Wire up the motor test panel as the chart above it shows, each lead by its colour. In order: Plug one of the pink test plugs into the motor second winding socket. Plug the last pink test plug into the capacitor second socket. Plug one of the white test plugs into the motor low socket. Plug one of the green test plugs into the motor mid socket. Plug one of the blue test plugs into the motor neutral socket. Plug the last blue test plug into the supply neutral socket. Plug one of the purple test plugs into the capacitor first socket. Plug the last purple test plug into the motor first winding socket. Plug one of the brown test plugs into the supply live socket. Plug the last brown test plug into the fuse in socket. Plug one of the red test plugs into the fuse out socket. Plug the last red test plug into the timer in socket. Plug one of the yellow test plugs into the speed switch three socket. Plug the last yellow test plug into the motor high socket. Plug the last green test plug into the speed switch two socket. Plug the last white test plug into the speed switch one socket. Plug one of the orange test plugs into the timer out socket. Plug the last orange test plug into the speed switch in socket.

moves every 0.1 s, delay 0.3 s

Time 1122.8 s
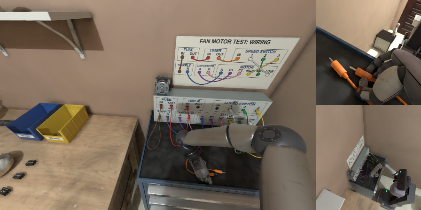C538 R557642306557582501501500400006t515526591i515552592m506536562r491534556e569560291 E506538

Rt500507496i501492495m500500498r500500498
Rt501513493i502487492m500500497
Rt502514493i503487492r500500497
Rm500500497
R499496500r500500498
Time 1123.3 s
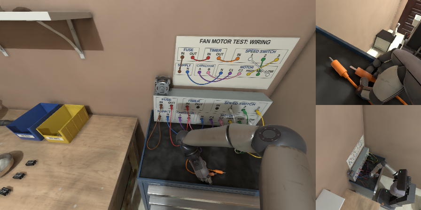C538 R557642306557582501501500400002t515528590i515548591m506537561r491534555e569560291 E506538

R499492500m500500497r500500498
R499487500r500500498
R499483499e505492495
R499478499m500500498r500501498e506490494
R499476499
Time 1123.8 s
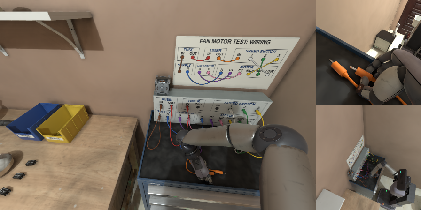C538 R557641307557582501501500400001t515528590i516547591m506537556r491534551e569559290 E506538

R499481499
Rm500501498r500501498
hold
hold
hold
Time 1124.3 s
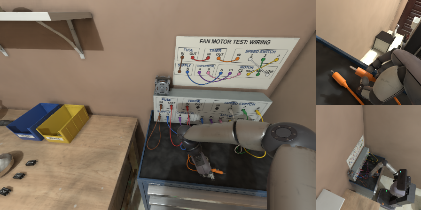C538 R557633307557582501501500400001t515528590i516547591m506537554r491535549e571555288 E506538

R498496500504506503500
R498492500508512507500
R497490501511517510500
R498489501512519510500
R497489501512520509500
R497489501512521508500
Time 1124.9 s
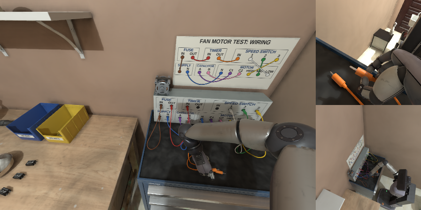C538 R557632307553585501493505400001t515528590i516547591m506538553r491536547e575554285 E506538

R496490501512521507500
R496490501511521507500
R496490501511522506500e520500481
R496490502510522505500
R496490502509523504500
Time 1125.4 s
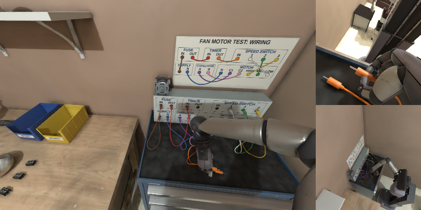C538 R555628307543590502466518408001t515528590i516547591m506538553r491536547e582551279 E506538

R496490502508523504500
R496491502507524504500
R496491503506524504500
R496491503505524504500
R496491503504524504500
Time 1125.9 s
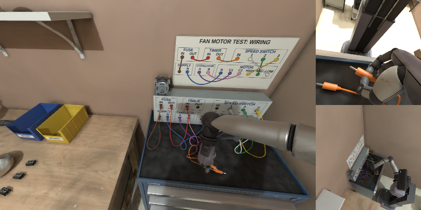C538 R554624308537593502435527429001t515528590i516547591m506538553r491536547e590550270 E506538

R496492503503524504500
R496493503502524505500
R497493503501524505500
R497493504501524506500
R497494504500524507500
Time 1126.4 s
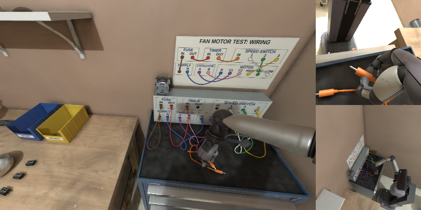C538 R552621310532595497415527455001t515528590i516547591m506538553r491536547e593550265 E506538

R497494503500524507500
R498494503500524508500e513510483
R498495503500523509500
R498495503500523509500
R498495503500523509500
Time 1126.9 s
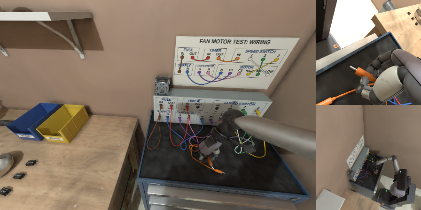C538 R551618311521597488403519487001t515528590i516547591m506538553r491536547e597551259 E506538

R497495503501523509500
R497496503502523509500
R497495503502524508500
R498495503502524507500
R497495503503524507500
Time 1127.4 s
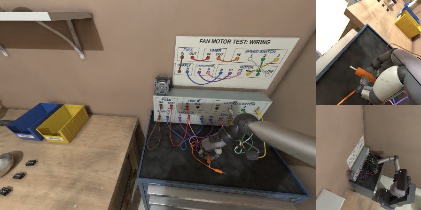C538 R550617312503599484402506521001t515528590i516547591m506538553r491536547e602556252 E506538

R497495503503524506500
R497495503503524504500
R497494504502525503500
R496494505501525502500e504508485
R496494505500524501500e503507489
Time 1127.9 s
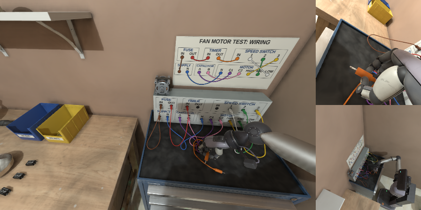C538 R549615314487599490417494556001t515528590i516547591m506538553r491536547e607561241 E506538

R497496504500517500500e502506494
hold
hold
hold
hold
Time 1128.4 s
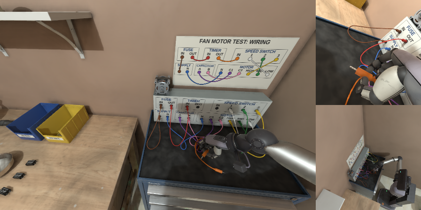C538 R548613316483598496438492578001t515528590i516547591m506538553r491536547e608563237 E506538

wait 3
R499500500
hold
hold
R498498502498508499500e500500501
R497496505497516498500
R496495507494521496500
R496494508492522495500
R497494509489521494500
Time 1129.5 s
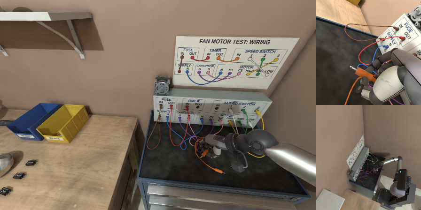C538 R548613317483598496443493582001t515528590i516547591m506538553r491536547e607563237 E506538

R497494510486520493500
R498494510485519493500e478465526
R497495510484518494500
R498495511485519496500
R499495511486520497500
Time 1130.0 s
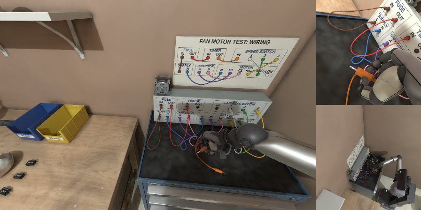C538 R547611319487598488468507594001t515528590i516547591m506538553r491536547e603552243 E506538

R500494511488521498500
R501494510489522499500
R502495510491523500500
R503495510494524500500
R503495509497524500500e490491506
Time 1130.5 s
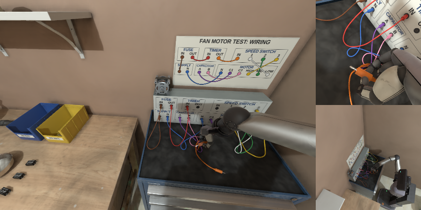C538 R547608324486594469499531595001t515528590i516547591m506538553r491536547e592539254 E506538

R503494509499525500500
R504495508501525500500
R504495508503525499500
R504496508504525499500
R504496508505524499500
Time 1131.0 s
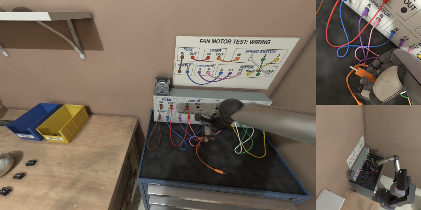C538 R548607328474592469531538587001t515528590i516547591m506538553r491536547e587535257 E506538

R504496509504524499500e488489501
R504496509504524499500e487490503
R504496510504525500500
R504497511504525501500
R503497511504525502500
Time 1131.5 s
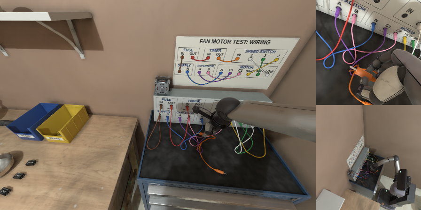C538 R550605332467593483557534575001t515528590i516547591m506538553r491536547e583530257 E506538

R503498511504525502500
R502498512505524503500
R502499513505524504500e489497507
R502499514506524505500
R502500514506524505500
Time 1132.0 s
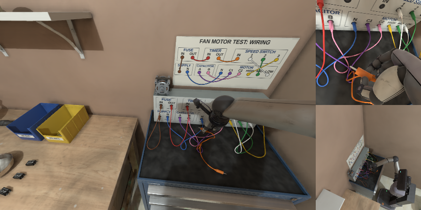C538 R552604337463593501580532551001t515528590i516547591m506538553r491536547e577527260 E506538

R502500515507523505500
R501502517507523505500
R501503520508523506500
R501504523509523506500
R501506528510522507500
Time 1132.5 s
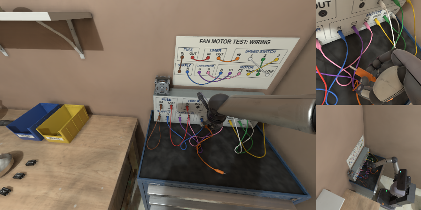C538 R553604344460589524591535521001t515528590i516547591m506538553r491536547e570525264 E506538

R501508532510521508500
R500510534510517508500
R500510533509513507500
R499507523506508504500
hold
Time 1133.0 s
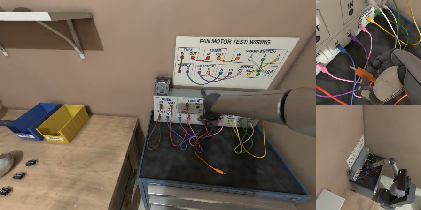C538 R555606354463581545591542498001t515528590i516547591m506538553r491536547e565526270 E506538

hold
R499499499501500500500
hold
hold
hold
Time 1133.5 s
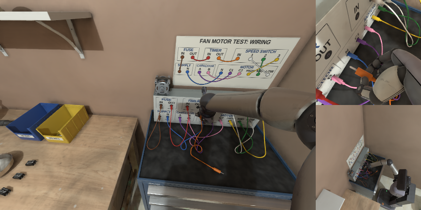C538 R555609364464575556587548491001t515528590i516547591m506538553r491536547e562530276 E506538

R500500507499501500500
R501501515
R501502522498501500500
R501502524498501500500
R501501520
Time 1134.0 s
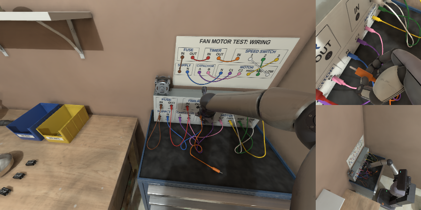C538 R555609365464575556587548491001t515528590i516547591m506538553r491536547e562530276 E506538

R500500515
R500499510
R499498506
R499498504
R499499503
